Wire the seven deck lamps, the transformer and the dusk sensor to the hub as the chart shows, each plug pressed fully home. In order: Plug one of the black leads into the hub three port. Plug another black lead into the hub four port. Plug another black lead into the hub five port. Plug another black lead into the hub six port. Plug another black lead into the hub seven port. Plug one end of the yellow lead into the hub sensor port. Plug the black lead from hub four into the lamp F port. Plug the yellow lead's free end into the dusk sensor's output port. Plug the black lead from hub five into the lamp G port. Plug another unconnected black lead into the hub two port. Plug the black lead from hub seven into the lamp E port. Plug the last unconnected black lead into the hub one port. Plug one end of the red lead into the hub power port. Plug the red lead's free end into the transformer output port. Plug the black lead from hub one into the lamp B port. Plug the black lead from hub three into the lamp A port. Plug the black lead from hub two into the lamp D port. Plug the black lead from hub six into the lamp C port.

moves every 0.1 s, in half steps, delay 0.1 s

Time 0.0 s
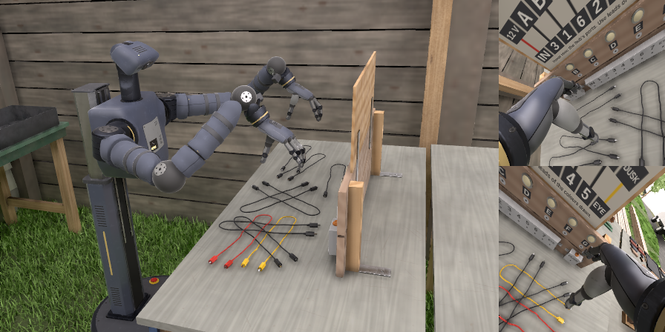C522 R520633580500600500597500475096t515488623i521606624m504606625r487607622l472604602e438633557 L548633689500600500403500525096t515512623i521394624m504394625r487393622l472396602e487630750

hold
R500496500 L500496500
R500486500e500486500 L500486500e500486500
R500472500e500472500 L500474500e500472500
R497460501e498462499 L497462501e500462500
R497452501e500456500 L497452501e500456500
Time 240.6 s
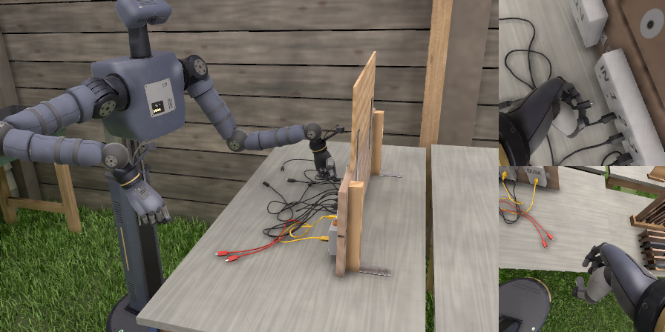C522 R428660547497591542573530439014t518527606i517567608m506543574r490540566l479539560e332595546 L578696671522574436473442423002t517466606i518443608m507455562r490456555l478458550e483659703

Lm500500501l500501501
L505500499502496504500
L517498494507490509500
L527496490507490509500
L528498489504494505500
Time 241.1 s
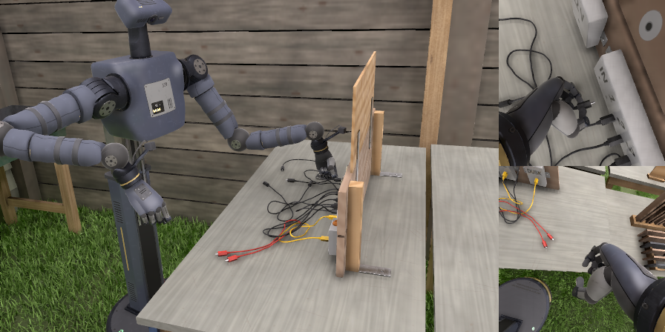C522 R428660547497591542573530439014t518527606i517567608m506543574r490540566l479539560e332595546 L579696671522575437476442422002t518466606i519443608m507454562r490456555l478458551e486657701

L523500493
L517500494
L512500495
L510498494
L510498494
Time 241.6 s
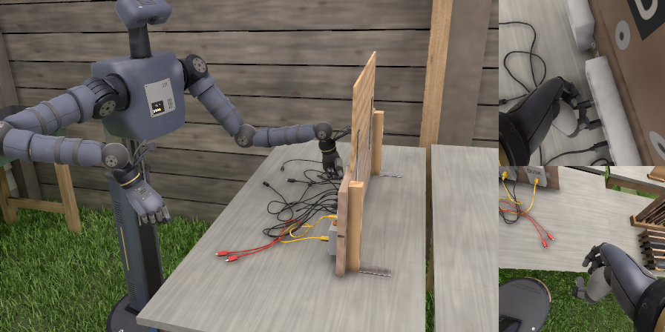C522 R428660547497591542573530439014t518527606i517567608m506543574r490540566l479539560e332595546 L585696669522577440481443420002t518466606i519443608m507454562r490456555l478458551e492653698

L513498494t503488494i502512494
L516496493t503486492i502514492
L518496490t503484491i501516490
L520494486t503482490i498518488
L519494488t505481489i502520486
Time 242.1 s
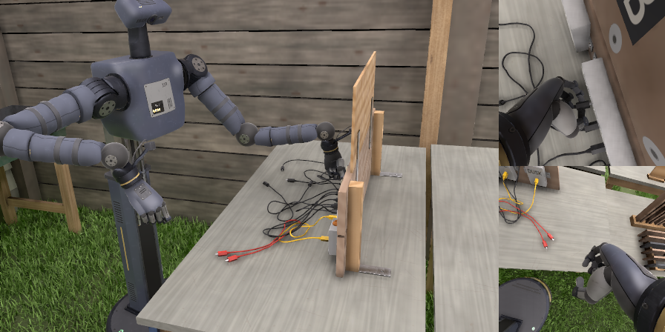C522 R428660548498591542574530439014t518527606i517567608m506543574r490540566l479539560e332595546 L587696668522577441482443420001t515465605i521443608m507454562r490456555l478458551e494651697

L518494490t506480489i504521486
L517496491
hold
hold
L507498497i504520486r500501500
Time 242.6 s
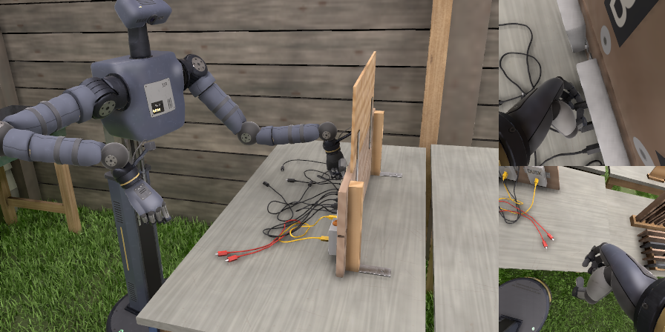C522 R428660547498591542573530439014t518527606i517567608m506543574r490540566l479539560e332595546 L588696667522577441482443420001t514464605i518443608m507454562r490456555l478458551e495650696

L502500501t505487494i503514491m500501503r500502502l501500501
L500500500t504499499i500501497m500501506r500504504l501501503
Lt503507502i498492499m500502509r500501507l501502507
Lt503508501i499490500m500500506r500501508l500502505
R502500501 L501500503t502509502i499491501m499499504
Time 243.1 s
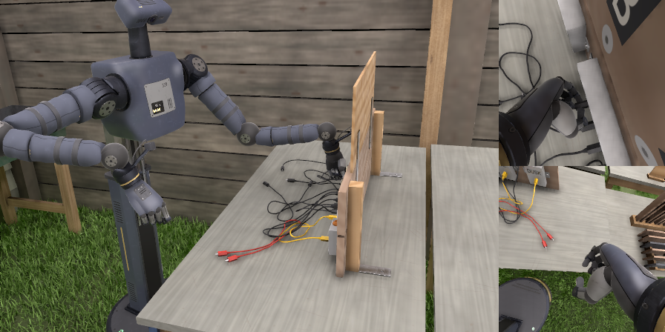C522 R428660547498591542573530439014t518527606i517567608m506543574r490540566l479539560e332595546 L588696667522577440481443420003t516466605i518440607m507456568r490460559l478460554e494650696

L498494508i499496501m499500503r500501503l500500502
L493488512t500501500m500501504r500500502
L484474516500504500500i500501500
L474460517501512498500m500500501l501500501
R498500499 L455450501505524496500
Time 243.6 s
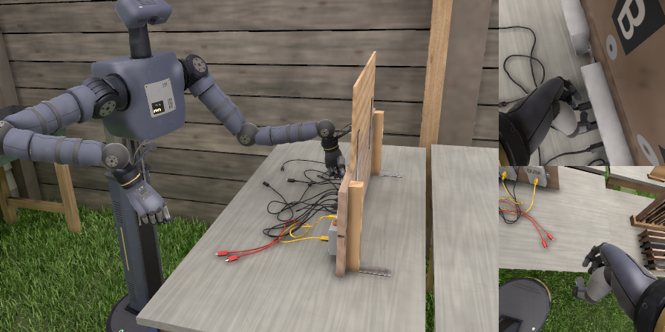C522 R429660547497591542573530439014t518527606i517567608m506543574r490540566l479539560e332594545 L587693670521577440480443420014t517474606i517432608m506457574r490460566l478460558e493652698

L439446482508536495500
L423452457510544494500l500500501e468524523
L414460437510550492500e468522518
L412470425508554491500
L415474417508554491500
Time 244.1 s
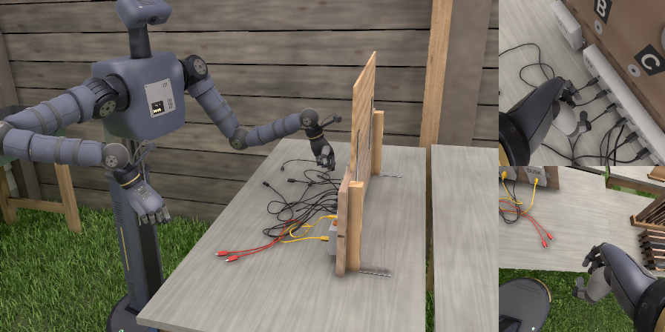C522 R428660547497591542573530439014t518527606i517567608m506543574r490540566l479539560e332595546 L569680662506581442451451428014t517473606i517433608m506456574r490459566l479461559e485658704

L418480411506552490500
L419484410504552489500
L419490410503554488500e484508495
L419496410503554488500e487506495
L421502409500552488500e495502497
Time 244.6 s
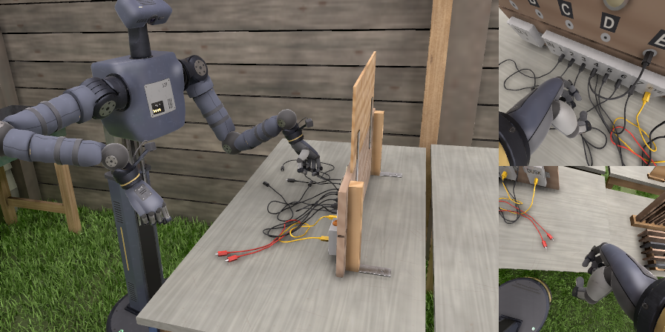C522 R428660547497591542573530439014t518527606i517567608m506543574r490540566l479539560e332595546 L548675641489585448420462454014t517473606i517433608m506456574r490459566l479461560e478661703

L422506407498552487500e508496502
L424510408498552487500e507496497
L425512407495552488500e501498482
L426512405494552490500e514492485
L423514406493552489500e520488482
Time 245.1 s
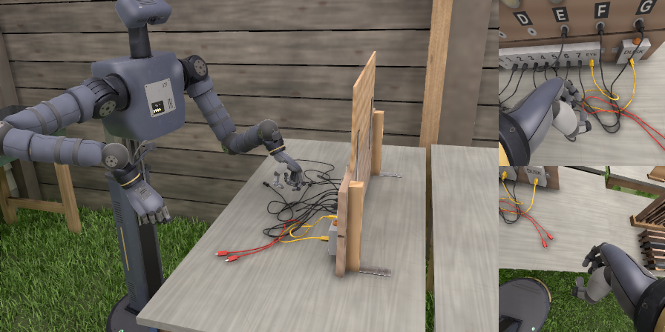C522 R428660547497591542573530439014t518527606i517567608m506543574r490540566l479539560e332595546 L524677614475587458404474504014t517473606i517433608m506456574r490459566l479461560e478661701

L425516407493552489500e520486477
L425518407492552490500e526482471
L428520406489550491500e536474468
L429526409488550493500e529474459
L429532411488552493500
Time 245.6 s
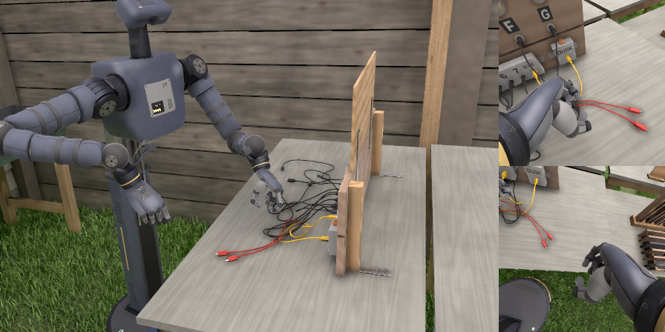C522 R428660547497591542573530439014t518527606i517567608m506543574r490540566l479539560e332595546 L503682588465588468415485551014t517473606i517433608m506456574r490459566l479461560e485656693

L433540413487552495500
L442554426486548496500
L455566443488544497500
L474560466490534497500
L488542481494522499500
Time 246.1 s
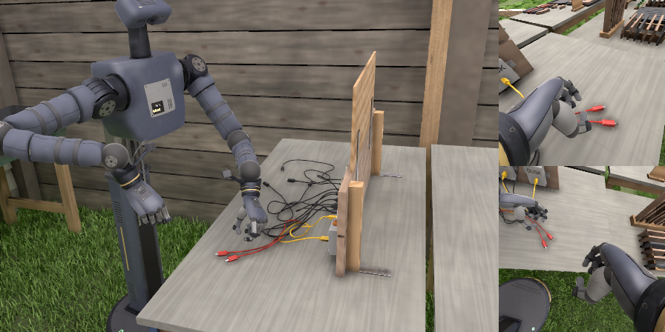C522 R428660547497591542573530439014t518527606i517567608m506543574r490540566l479539560e332595546 L486695567457587477447496585014t517473606i517433608m506456574r490459566l479461560e485652679

L497524493496510500500
L501508498497502501500
L502500501
hold
hold
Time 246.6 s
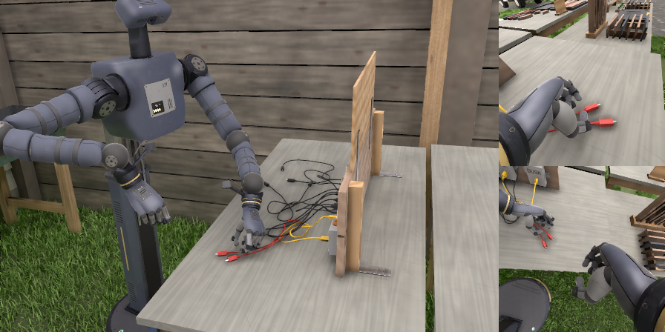C522 R428660547497591542573530439014t518527606i517567608m506543574r490540566l479539560e332595546 L484701565455587479457499590014t517473606i517433608m506456574r490459566l479461560e484651676

hold
hold
L502500501
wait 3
L490516494
L480532486502498501500
L481536489
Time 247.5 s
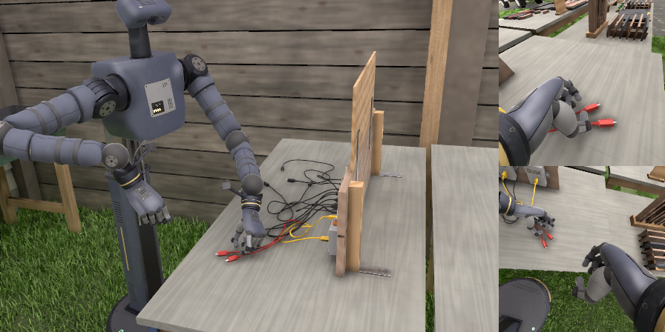C522 R428660547497591542573530439014t518527606i517567608m506543574r490540566l479539560e332595546 L484702564455587479456499590014t517473606i517433608m506456574r490459566l479461560e484651675

L490530494
L496526500
L500520500
hold
L499508502
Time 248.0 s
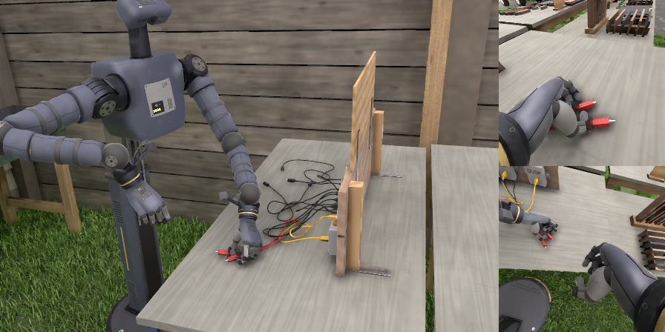C522 R428660547497591542573530439014t518527606i517567608m506543574r490540566l479539560e332595546 L481709562455587479456498590013t518473606i518433607m506456574r490459566l479461560e480652672

hold
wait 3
Li499499501
Lt499500501
Lt500496500i500503501
Lt500495500i500504501
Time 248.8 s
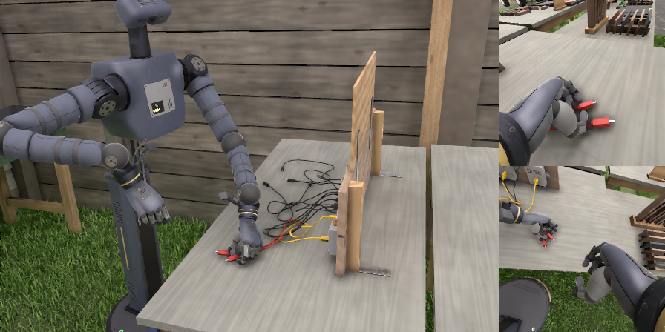C522 R428660547497591542573530439014t518527606i517567608m506543574r490540566l479539560e332595546 L481709562455587479456499590013t518473606i517433607m506456574r490459566l479461560e480652672

hold
Li501505500
Lt499498500i500505500
Lt499498500i500505500
Lt499497500i500504501
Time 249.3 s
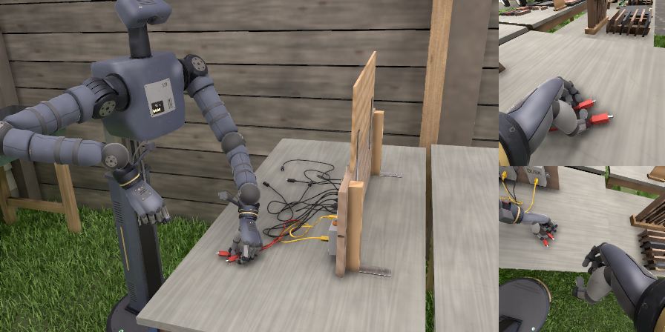C522 R428660547497591542573530439014t518527606i517567608m506543574r490540566l479539560e332595546 L481709562455587479455499590007t518469606i518438607m506456574r490459566l479461560e480652672

Lt500499500i500500501
Lt500493497i501507497m500500499r500500498l500500499
R500500500 Lt501484492i503515492m500500497r500500497l500500497
Lt502479487i504520487
Li504518488m500500497r500500497l501500497
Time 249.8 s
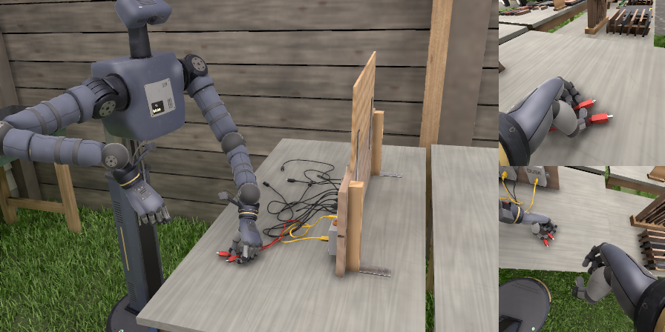C522 R428660547497591542573530439014t518527606i517567608m506543574r490540566l479539560e332595546 L481709562455587479455499590003t518467606i518442607m506457573r490459565l479460559e480652672

Lt502480488i504518489m500500497r500500497l501499498
Lt502480489m500500497l501499498
Lm500500497r500500497l500500498
Lt502480488m500500497l500500498
Lm500500497r499500497l500500498
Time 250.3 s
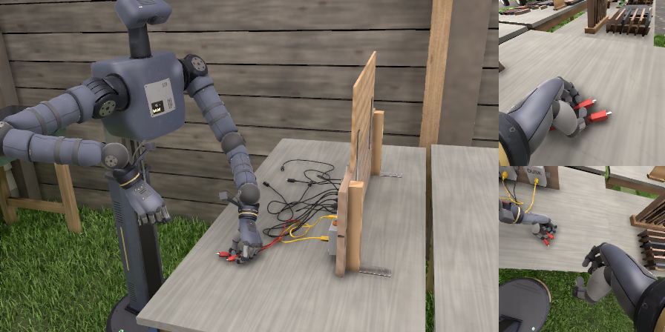C522 R428660547498591542573530439014t518527606i517567608m506543574r490540566l479539560e332595546 L481709562455587479455498590001t518466606i519442606m506456568r491460560l479460554e480652672

L502500501
L502492501m500500497r500499498l500499498
L502478501
L502464501500496500500t501483491i503516492m500499498r500499498l500499498
L506442510502486501500t501488494i502512495m500499498
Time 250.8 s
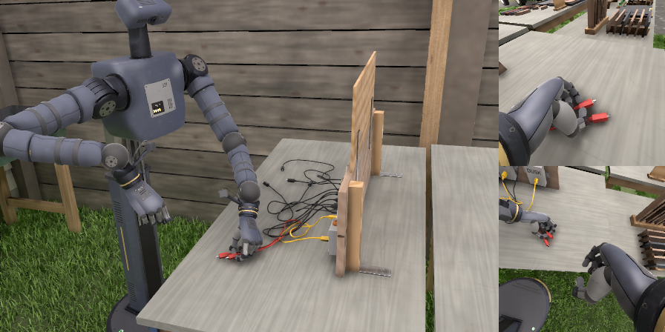C522 R428660547497591542573530439014t518527606i517567608m506543574r490540566l479539560e332595546 L481706562455587479455498589001t518465606i519442606m506456563r490459557l478459552e481652672

L513424524503476502500t501491495i502509496r499499498
L527418544506464501500t502489494i502510495m500499499
L541426564508452502500t502487493i502512494m500499500r500498500e508518561
L554444586507446504500t502484491i502514492
L563460598508446507500t502482489i503515491r500499500
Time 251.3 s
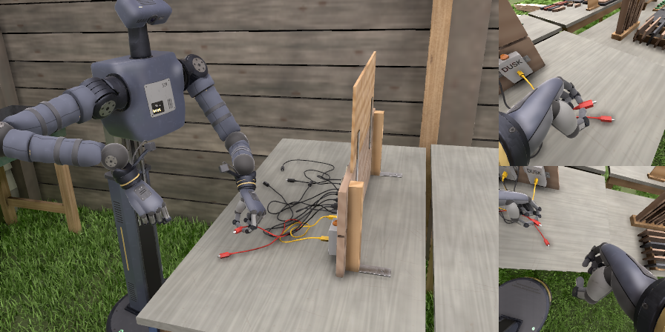C522 R428660547497591542573530439014t518527606i517567608m506543574r490540566l479539560e332595546 L487689571461587471433494574003t517466607i518443607m506455562r490458556l478458551e483655684

L567474603508446507500t503480488i504517490
L569482604508446507500t504479486i503519488
L570488605508446507500
L571492603507444509500e493508559
L571496603504444509500e493504554
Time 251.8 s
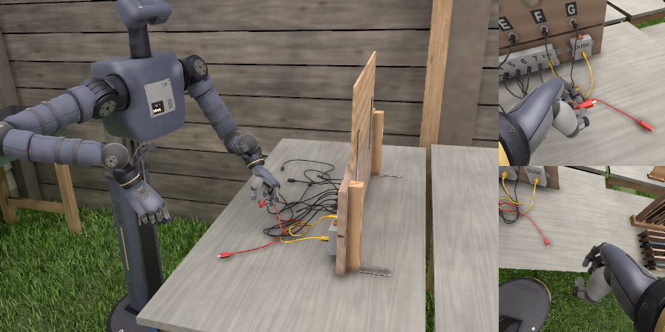C522 R428660547497591542573530439014t518527606i517567608m506543574r490540566l479539560e332595546 L505681598474587459406486531002t517466606i519443607m506455562r490457556l478458551e480660702

L571498603504446509500e491504550
L571500603504446509500e491502543
L572502601504446509500e491500539
L575502601502446508500e491498534
L575504601499444509500e494498529
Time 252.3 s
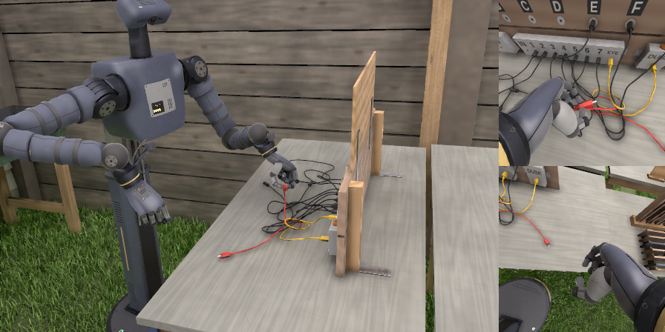C522 R428660547498591542573530439014t518527606i517567608m506543574r490540566l479539560e332595546 L525680626490587451405478481002t517466606i519443607m506455562r490457556l478458551e478661716

L574506598499444509500
L576508599499446509500
L578508595498446508500
L578510593498446508500t502483490i503515491e509494508
L580512589496446507500t501487493i502512494e515492502
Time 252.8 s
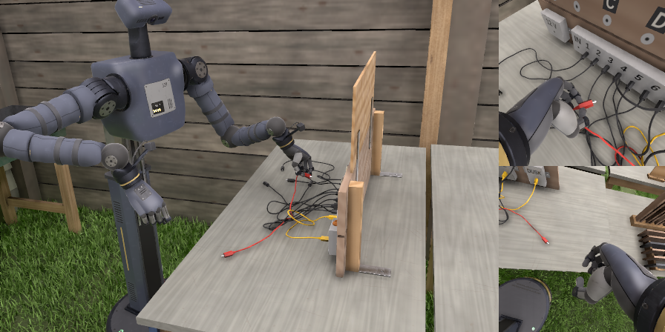C522 R428660547497591542573530439014t518527606i517567608m506543574r490540566l479539560e332595546 L548682655511585449432468433002t518466606i519443607m506455562r490457556l478458551e476661721

L584512590495448504500t501490495i502509496e519492495
L588516583495454504500t501489494i501510495e526488492
L589520574496464502500t502487492i502512493e534482490
L585534557499476502500t502488494i502510495e534482490
L574548539500488500500t502486492i503512493
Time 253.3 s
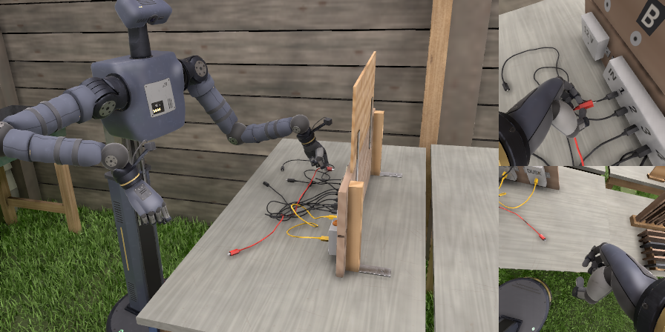C522 R428660547498591542573530439014t518527606i517567608m506543574r490540566l479539560e332595546 L569686676526584452464463414003t517466607i518443607m506455562r490457556l478458551e483658721

L551548521t502484491i503513492
L528538507t502482490i502515491
L512520500t503480488i504517490
Lt502481488i503516490
Lt502485492i503512493r500499499
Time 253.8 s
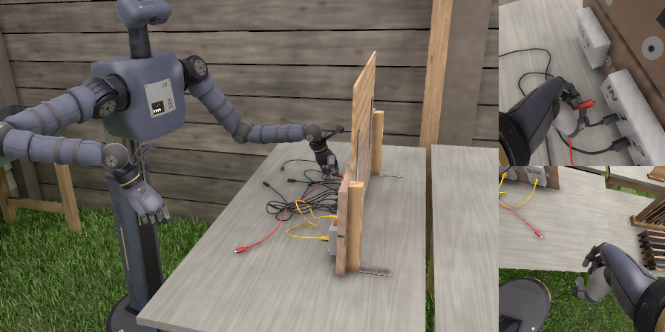C522 R428660547497591542573530439014t518527606i517567608m506543574r490540566l479539560e332595546 L582696682529584454469462413003t518466607i519443607m506454562r490457556l478458551e488655718

Lt501490495i502508496l500499499
Ll500499500
hold
Ll500500501
hold
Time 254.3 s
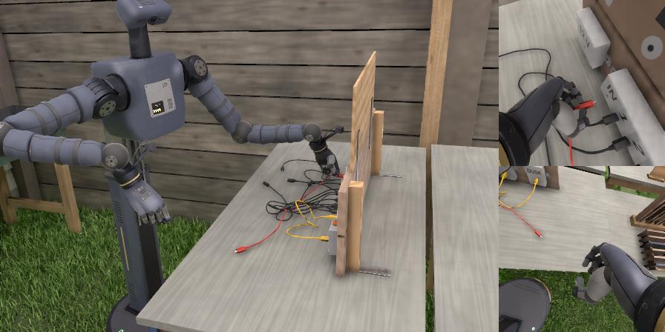C522 R428660547497591542573530439014t518527606i517567608m506543574r490540566l479539560e332595546 L582696682529584454469463413003t517467607i520443607m506454562r490456555l478457550e487655718

hold
hold
hold
hold
hold
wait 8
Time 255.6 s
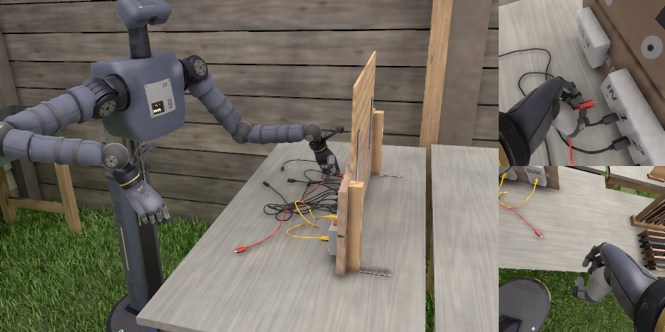C522 R428660547497591542573530439014t518527606i517567608m506543574r490540566l479539560e332595546 L582696682529584454469463413003t517467607i520443607m506454562r490456555l478458551e487655718

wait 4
L505500499500494500500
L514498497499488497500
L521498492499490497500t502489494r500501501
L524500491
L520500493
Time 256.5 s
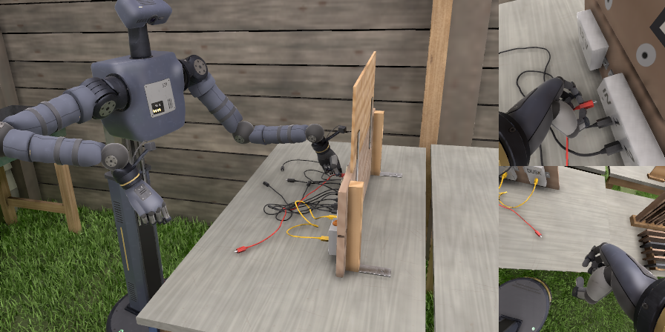C522 R428660547497591542573530439014t518527606i517567608m506543574r490540566l479539560e332595546 L585696681533583455474463411003t518467607i520443607m506454562r490457555l478458551e489654715

L515500495
L512500495
L509500496
L510498494
L513498494t502487493i500511495m500500501
